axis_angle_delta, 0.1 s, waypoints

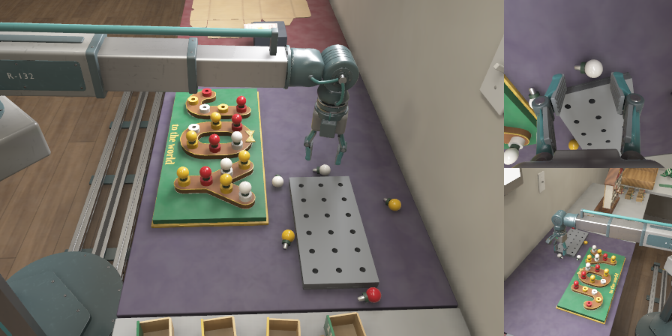R 585 -542 818, 0 0 -100, 48 -88 0, 55. Base. Camera -62 -899 1457, 54 49 -69, 67 -74 0

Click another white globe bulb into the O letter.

position: 0.0 0.0 -0.8; rotation: 0.06 0.14 0.99 0.1
base: 0.0 0.0 0.0
